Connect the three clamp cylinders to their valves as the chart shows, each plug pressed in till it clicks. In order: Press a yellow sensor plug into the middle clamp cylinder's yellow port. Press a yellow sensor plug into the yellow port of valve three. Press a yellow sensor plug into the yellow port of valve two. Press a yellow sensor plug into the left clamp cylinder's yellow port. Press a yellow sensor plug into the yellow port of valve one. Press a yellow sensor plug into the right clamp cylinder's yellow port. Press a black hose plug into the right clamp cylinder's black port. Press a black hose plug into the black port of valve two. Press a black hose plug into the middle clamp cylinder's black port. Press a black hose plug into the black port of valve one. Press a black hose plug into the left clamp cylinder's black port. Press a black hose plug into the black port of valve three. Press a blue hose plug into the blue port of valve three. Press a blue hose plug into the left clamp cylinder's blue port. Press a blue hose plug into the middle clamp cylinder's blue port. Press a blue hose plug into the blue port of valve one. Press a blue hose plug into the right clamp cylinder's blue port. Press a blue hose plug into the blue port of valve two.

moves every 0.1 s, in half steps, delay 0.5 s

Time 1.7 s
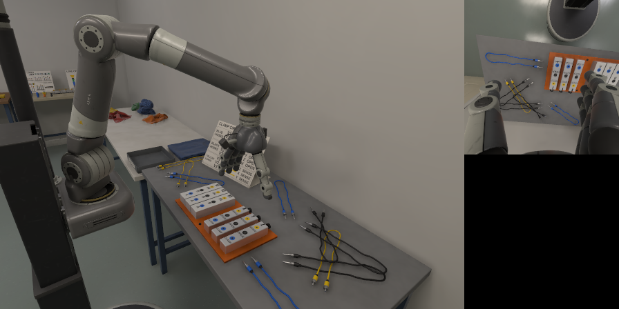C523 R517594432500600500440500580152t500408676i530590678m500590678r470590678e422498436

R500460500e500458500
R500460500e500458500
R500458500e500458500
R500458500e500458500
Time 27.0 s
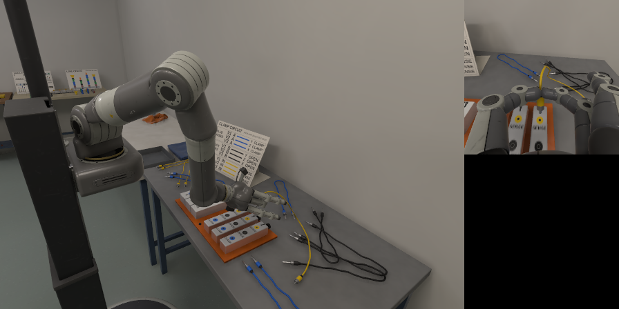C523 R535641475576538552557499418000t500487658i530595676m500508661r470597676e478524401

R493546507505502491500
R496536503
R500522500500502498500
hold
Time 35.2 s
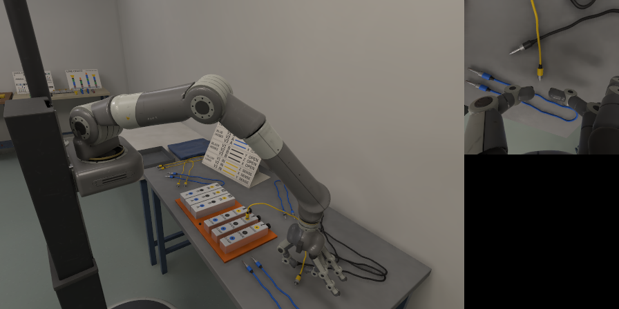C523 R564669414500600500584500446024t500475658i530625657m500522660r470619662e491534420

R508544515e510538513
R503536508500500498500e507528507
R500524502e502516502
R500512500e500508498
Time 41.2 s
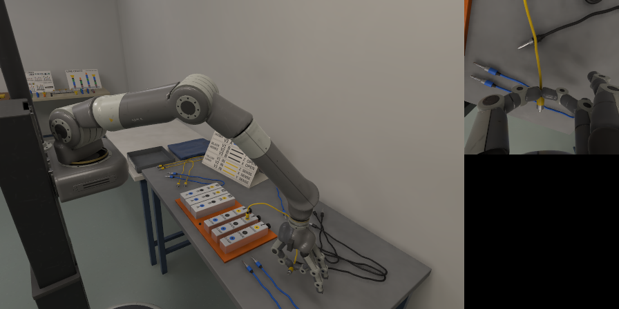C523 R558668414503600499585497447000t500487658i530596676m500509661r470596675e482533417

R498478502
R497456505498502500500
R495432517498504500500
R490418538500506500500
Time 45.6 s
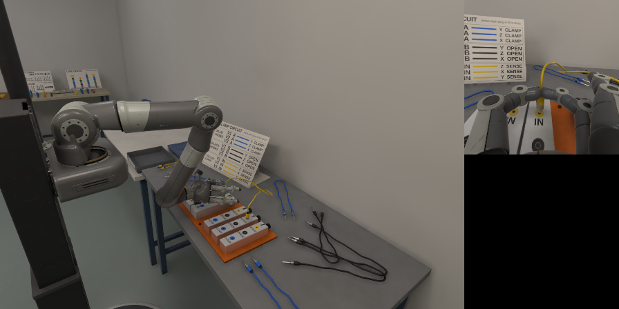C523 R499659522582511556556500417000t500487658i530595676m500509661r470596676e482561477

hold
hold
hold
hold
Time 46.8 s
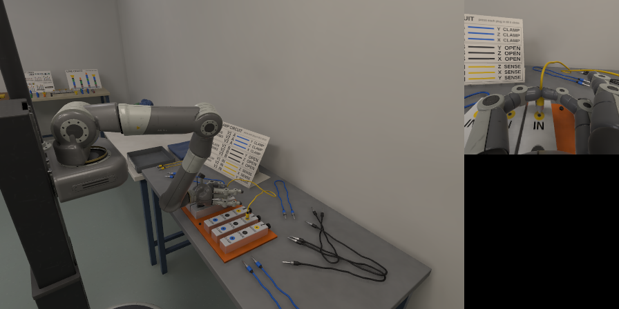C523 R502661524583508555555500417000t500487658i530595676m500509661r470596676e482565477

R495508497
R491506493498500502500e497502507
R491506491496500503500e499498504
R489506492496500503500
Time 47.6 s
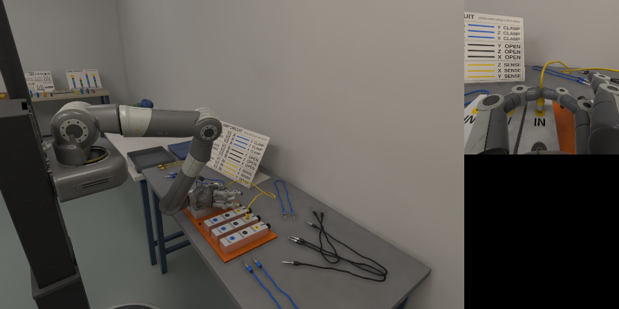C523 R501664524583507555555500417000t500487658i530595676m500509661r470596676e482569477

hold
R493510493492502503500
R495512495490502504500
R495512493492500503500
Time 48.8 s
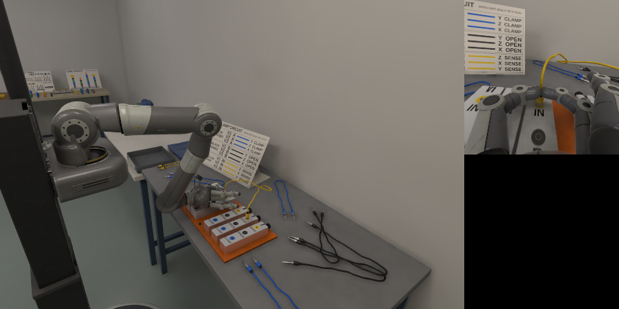C523 R498665522583514555556494417000t500486660i530594676m500509662r470595676e481566479

R498498498t500508493i500512494m500486488r500512494
R491494493497498507500t500496497i500520489m500504496r500524485
R482488487494496513500t500489499i500525484m500513498r500522486
R473476482491492522500t500488500i500516489m500515499r500516489
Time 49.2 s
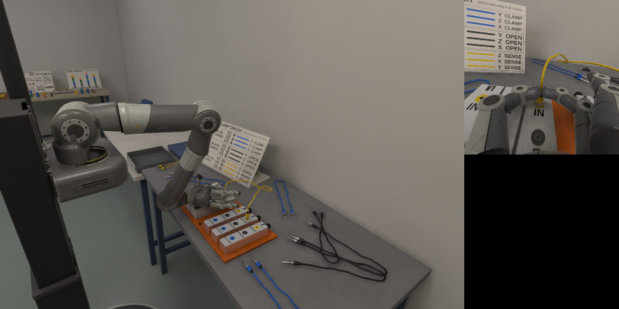C523 R498665522583516554556492417000t500487660i530594676m500509662r470595676e481564481

R472466480489490530500t500491500i500512490m500512501r500510492
R479458483487492534500m500505500r500507494
R486452488487494534500t500499499e462358502
R493452497489496532500m500499500e457362487
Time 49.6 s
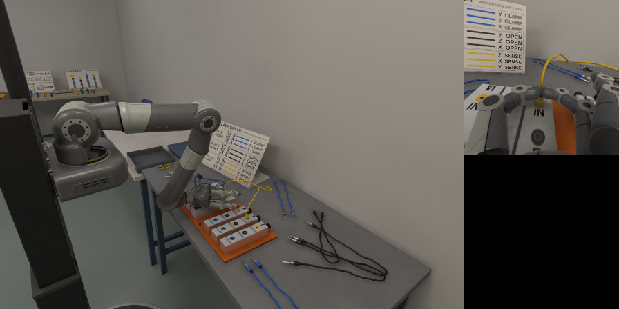C523 R498665521581519555557493418002t500485658i530608669m500510660r470610668e480559483

R503456504491496532500e446368491
R505458517491496530500
R502460526491496530500
R496464535488492528500
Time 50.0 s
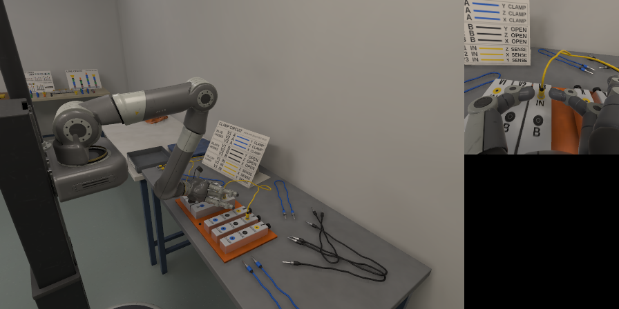C523 R492657518571540558563500422025t500475658i530623658m500523660r470623658e474533486

R490466540486490527500
R481466546481488523500
R471468547479488522500
R468468550477486520500
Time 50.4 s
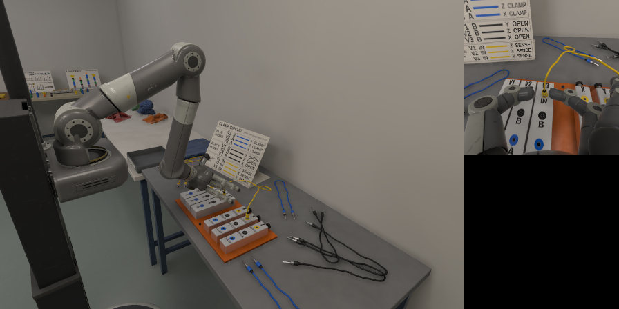C523 R492649519560556557563509423024t500475657i530624657m500522660r470625657e465513485

R466470552472482517500
R464472554470480513500
R459474557467478509500
R447478561464472506500
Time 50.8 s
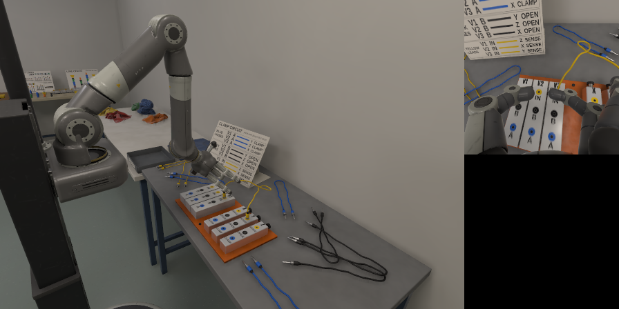C523 R488641529542573553567514427024t500475658i530624657m500522660r470625657e447491482

R433484561462466504500
R417492564460458504500e468508540
R404500568462452502500e479518546
R400516569466448501500
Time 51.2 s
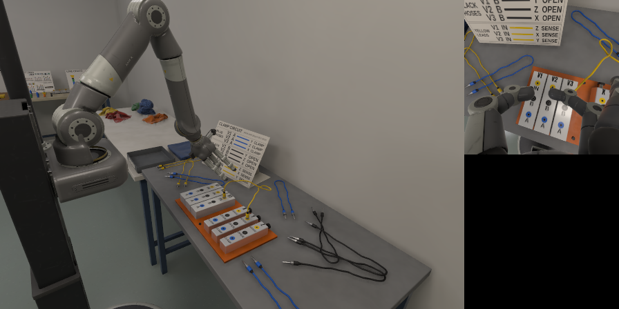C523 R480635540527587541575508434024t500475658i530624657m500522660r470625657e436483482

R403534566472448502500
R425566551479456505500
R454594530483466507500
R480602513489480508500
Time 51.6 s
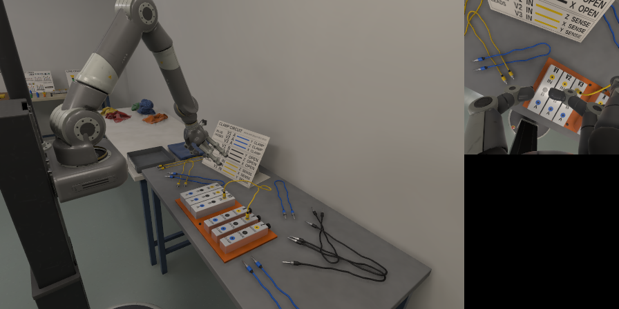C523 R464632554516596521591494458024t500475658i530624657m500522660r470625656e428484491

R493596505493492509500
R500580500497498509500
R504566497499500506500
R504550497501502504500
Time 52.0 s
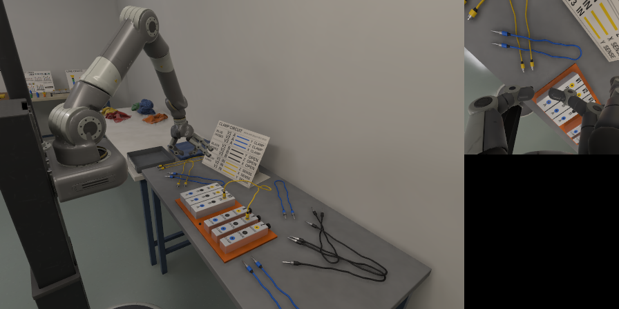C523 R447640565510599507599491491024t500475658i530624657m500522660r470625656e427492502

R504536497500504502500
R502518500
hold
hold
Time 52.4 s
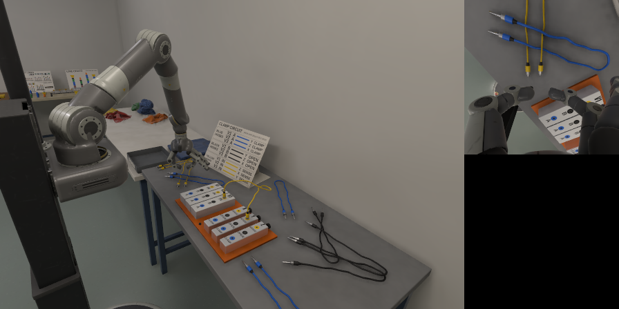C523 R444661567503600500600497502024t500475658i530624657m500522660r470625656e434509513

hold
hold
hold
hold
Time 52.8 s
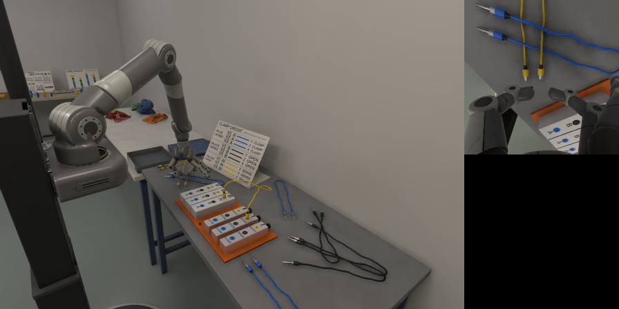C523 R444669567501600500600499500024t500475658i530624657m500522660r470625656e436516516

R502514510
R502528522
R501540530500500498500
R501544532e498548525
R500544524e501548520
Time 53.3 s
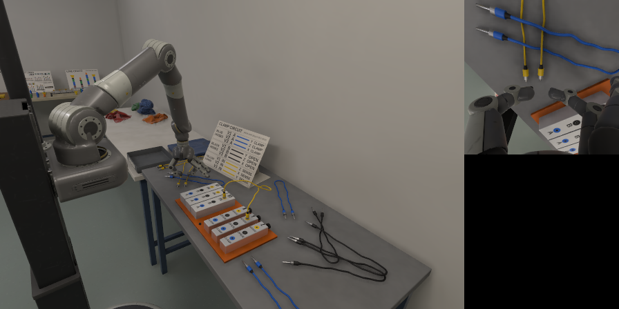C523 R444669567501600500600499500024t500475658i530624657m500522660r470625656e436515516

R503542516e499540516
R501536508502500498500e498530512
R498524502
R498512500
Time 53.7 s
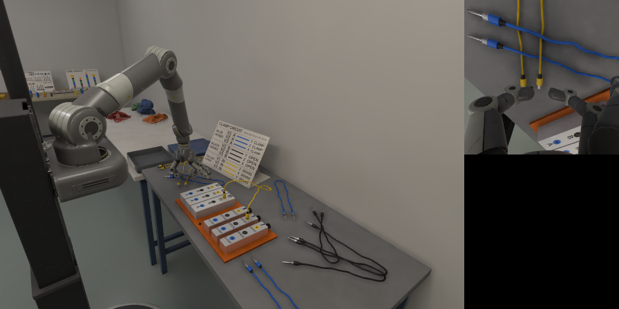C523 R444676572502600500600498500024t500475658i530624657m500522660r470625656e436521519

hold
hold
hold
hold
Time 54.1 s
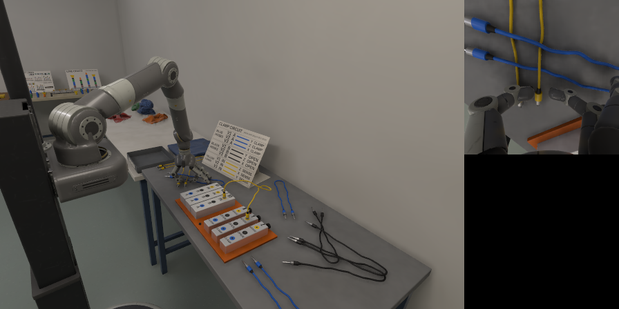C523 R445685575502600500600498500024t500475658i530624657m500522660r470625656e436531523

hold
Rt500500501
hold
hold
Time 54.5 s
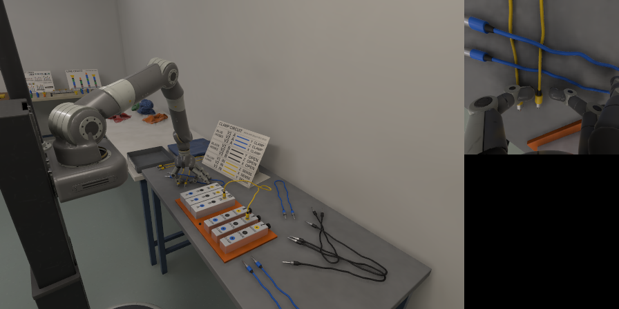C523 R445685575503600500600497500024t500475657i530624657m500522660r470625656e436532524

hold
R498500500t500505500m500495500
R496498501
R496498501t500505500
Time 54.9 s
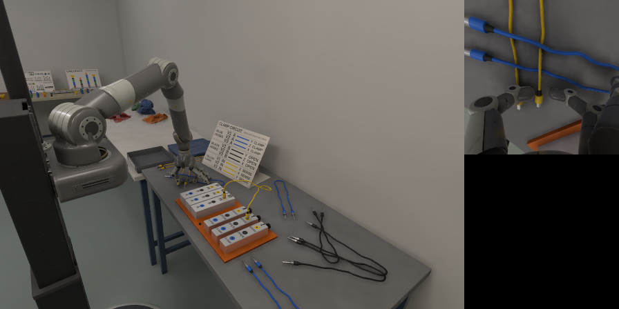C523 R445685575503600500600497500024t500475658i530624657m500522660r470625656e436532524

Rt500504500m500495500
Rt500503500m500495500
Rt500503500
Rt500504499m500495500
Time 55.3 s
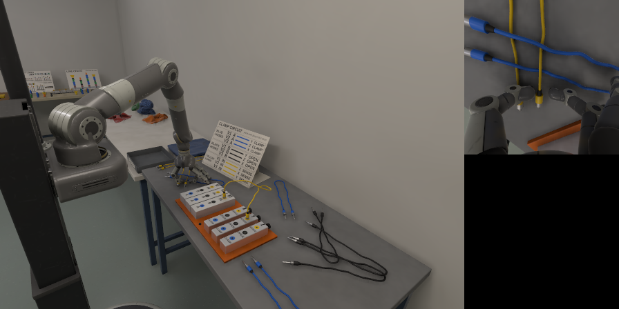C523 R444685575503600500600497500020t500477658i530624657m500520660r470625656e436532524

Rt500504499m500495500
Rt500504499m500495500
Rt500504500m500495500
Rt500502499i500500501m500496498r500499501
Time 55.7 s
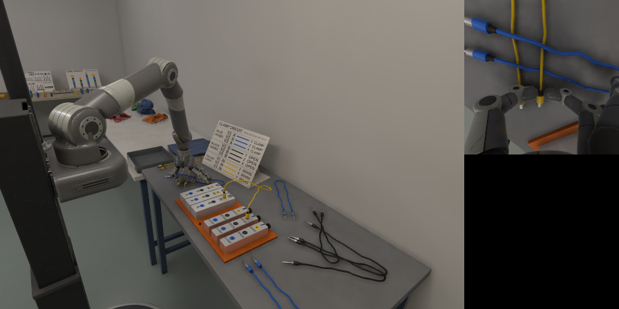C523 R444685575503600500600497500010t500481658i530624657m500515660r470625656e436532524

R500498500t500507495i500497503m500487491r500496504
R500490500t500513491i500493506m500478484r500493506
R500478500t500515489i500493506m500476482r500493506
R500462500t500516490i500492506m500476483r500492506
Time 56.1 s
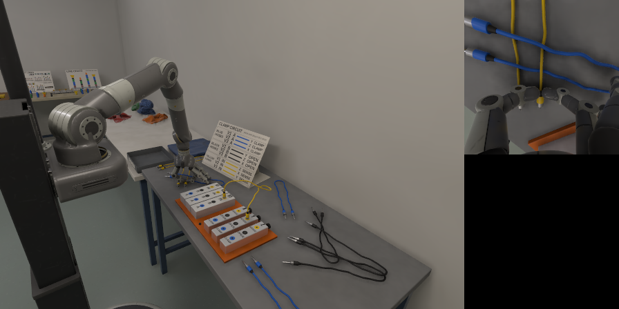C523 R444685575503600500600497500002t500485658i530624657m500510660r470625656e436532524

R500450500t500515491i500492506r500492506
R500446498i500492506r500492506
R500448500t500515491i500492505m500475483r500492505
R500460500i500492505r500492505
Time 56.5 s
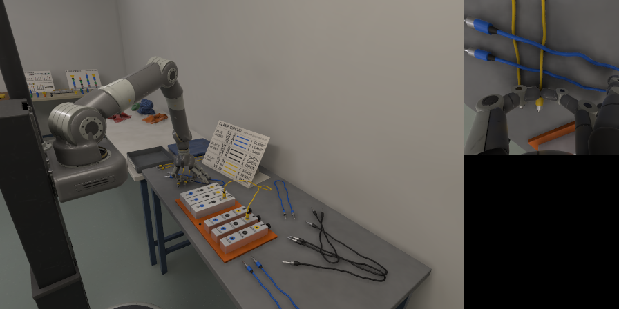C523 R444684575503600500600497500000t500486657i530620661m500508659r470620661e436531524

R502470500t500516490i500492505m500475482r500492505
R502484498i500492505m500474482r500492505
Ri500492504r500492504
hold
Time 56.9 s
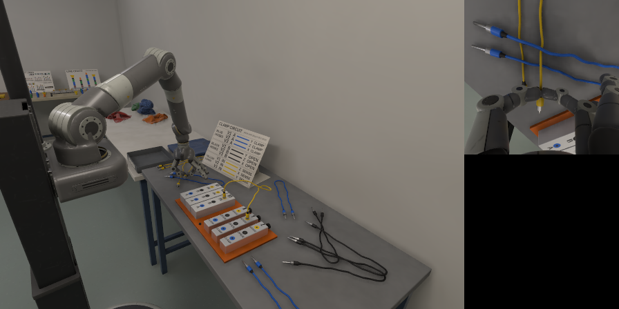C523 R444673575503600501600497500000t500487657i530612667m500509660r470611667e435523521

hold
Ri500496501m500474481r500496501
R499492504
R498474511498500500500
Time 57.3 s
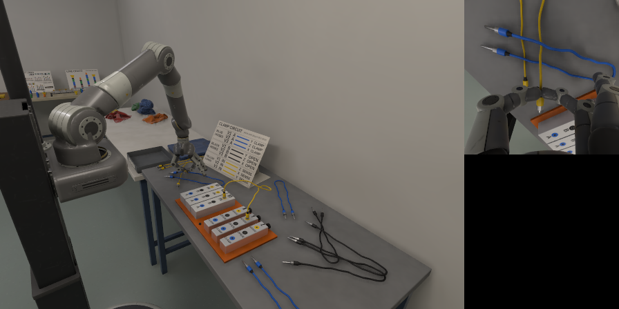C523 R444667575503600500600497500000t500487658i530602673m500508661r470602673e434518518

R497452519498502500500
R498430527
R499414533500502500500
R502404536500502500500
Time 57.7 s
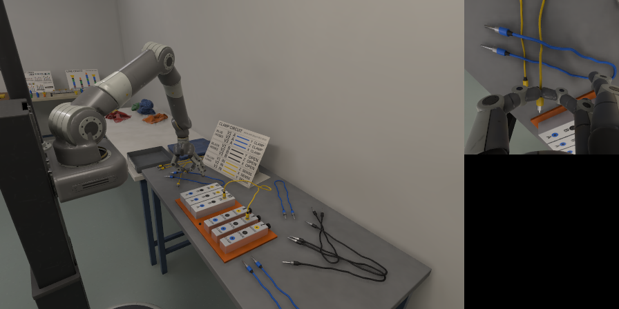C523 R444668575503600500600497500000t500487658i530596676m500508661r470595676e434518518

R500402536500502500500e493464479
R500400538500504500500
R502398536500504500500
R500398536502504502500
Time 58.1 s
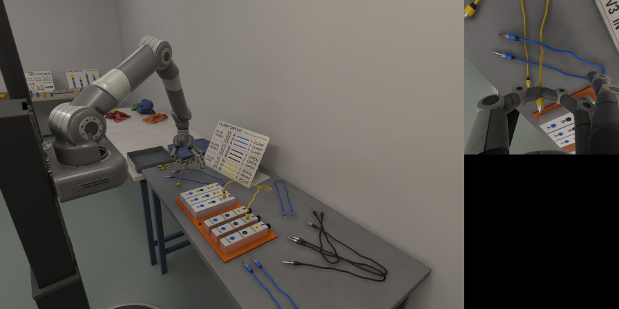C523 R444655580503600500600497499000t500487658i530594676m500508661r470594676e433513516

R499398533502506502500
R500396526502506500500
R501394520502508500500
R500394514500510502500
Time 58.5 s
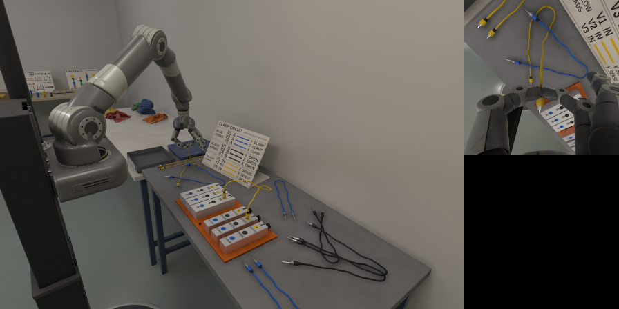C523 R444633588503600500600497496000t500487658i530594676m500508661r470594676e430504512

R502394510500510502500
R503394506500512502500
R502394502500512502500e491480481
R502394500500512502500e493482481
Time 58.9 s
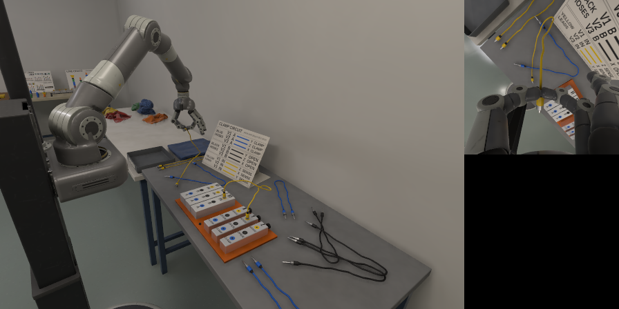C523 R444610595503600502600497492000t500487658i530594676m500508661r470594676e426497507

R502392500500512502500e489482484
R500392500500512500500e486484488
R500394500502512500500
R500394500502514500500
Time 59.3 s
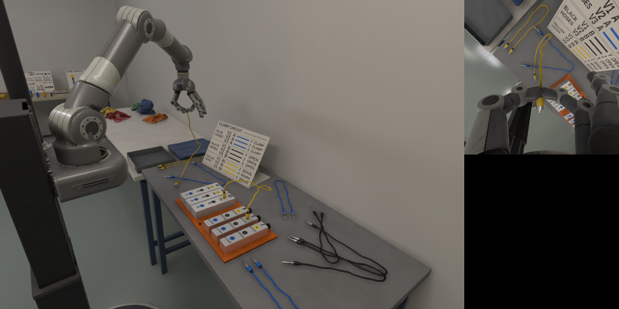C523 R444584597502600503598499482000t500487658i530594676m500508661r470594676e422489501

R502396500504514499500
R502402500504512499500
R500414498504510499500
R500428500504508499500
